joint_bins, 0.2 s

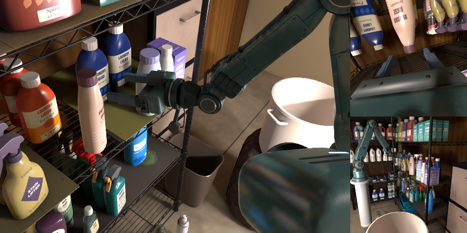R joints -16 20 134 -1 -54 -1, 509 148 1087, 94 28 -18, -28 96 0, 77. Camera 76 582 1528, 40 -64 -65, -80 -59 8

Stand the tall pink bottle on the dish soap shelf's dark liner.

127 137 113 129 132 129 178
